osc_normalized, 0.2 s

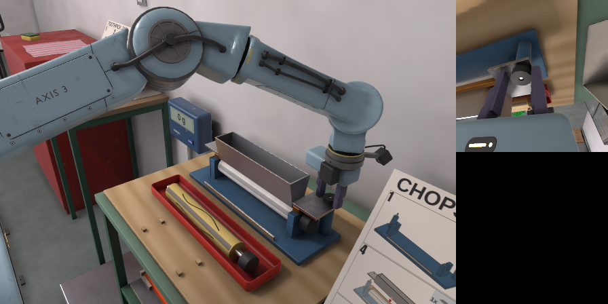R 720 -185 115, 0 0 -100, -10 -100 0, 35. Base. Camera 213 -495 533, 53 69 -49, 79 -61 1

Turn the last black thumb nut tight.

[0.039, -0.002, 0.002, -0.001, -0.001, 0.638, 0.03, 0.000, 0.000, 0.000]
